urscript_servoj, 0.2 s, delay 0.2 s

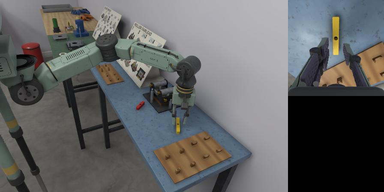R joints -8 106 96 73 -107 -90 -119, 761 -291 54, 0 1 -100, 81 -58 -1, 30. Torso joints 617. Base. Camera 315 -775 603, 40 72 -56, 88 -47 3
servoj([-0.1479, 1.8559, 1.6695, 1.2816, -1.8701, -1.5672, -2.0691])
rq_move(191)
set_torso([0.617])
set_base([0.000, 0.000, 0.0000])

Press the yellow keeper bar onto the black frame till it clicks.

servoj([-0.1704, 1.8247, 1.6800, 1.3002, -1.8419, -1.5405, -2.0613])
set_base([0.000, 0.000, -0.0001])
